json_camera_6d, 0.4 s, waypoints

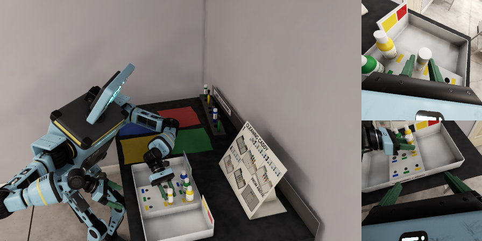R -271 337 1484, 77 46 44, 17 51 -84, 110. L -51 353 1580, 41 86 -30, -87 28 -41, 35. Base. Camera 1216, -2 -85 -53
{"right": {"position": [-0.271, 0.337, 1.484], "rotation": [0.611, -0.726, -0.317, 0.172, 0.512, -0.841], "gripper": 0.110}, "left": {"position": [-0.051, 0.353, 1.580], "rotation": [0.268, -0.429, -0.863, -0.871, 0.275, -0.407], "gripper": 0.035}, "base": [0.000, 0.000, 0.000]}

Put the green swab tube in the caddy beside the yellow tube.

{"right": {"position": [-0.271, 0.337, 1.484], "rotation": [0.611, -0.726, -0.316, 0.172, 0.512, -0.842], "gripper": 0.110}, "left": {"position": [-0.073, 0.272, 1.596], "rotation": [0.276, -0.434, -0.858, -0.862, 0.283, -0.420], "gripper": 0.035}, "base": [0.000, 0.000, 0.000]}
